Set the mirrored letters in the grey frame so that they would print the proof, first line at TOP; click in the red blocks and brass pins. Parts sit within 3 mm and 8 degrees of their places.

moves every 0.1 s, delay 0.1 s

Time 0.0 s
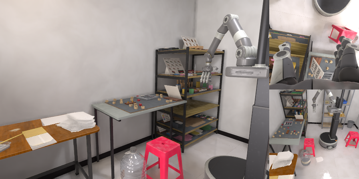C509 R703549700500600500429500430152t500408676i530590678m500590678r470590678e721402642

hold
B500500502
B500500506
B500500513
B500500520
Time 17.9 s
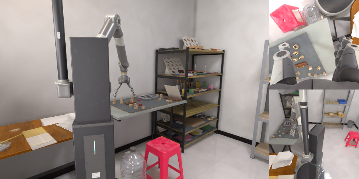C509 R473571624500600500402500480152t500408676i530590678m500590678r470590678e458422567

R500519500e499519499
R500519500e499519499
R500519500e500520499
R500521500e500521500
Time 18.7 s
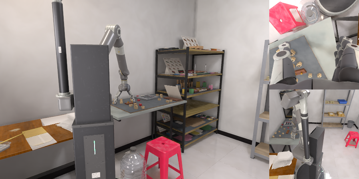C509 R473589623500600500402500480152t500408676i530590678m500590678r470590678e457441566

R500516500e499518498
R500512500e498515496
R500506500
R500502500
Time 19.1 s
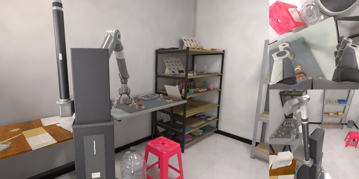C509 R473596623500600500402500480152t500408676i530590678m500590678r470590678e457449565

hold
hold
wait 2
Ri500506497r500506497
Ri500517492r500517492
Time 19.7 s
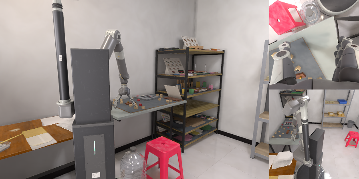C509 R473597624500600500402500480152t500408676i530590678m500590678r470590678e457449565

Ri500522488r500522488
Ri500522487r500522487
Ri500517488r500517488
Ri500513490r500513490
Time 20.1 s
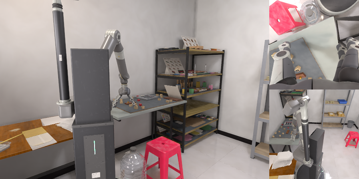C509 R473597624500600500402500480152t500407676i530612667m500590678r470612667e457449565

hold
hold
R500496500t500504500m500496500
R499492503499502500500t500512500m500488500
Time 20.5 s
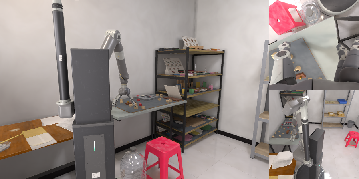C509 R473597624500600500402500480152t500407676i530624657m500590678r470624657e457449566

R493489516497511500500
R487489533494522500500t500510499m500490499
R482495548491532501500t500508499m500490499
R479500556490537502500t500507500m500489500
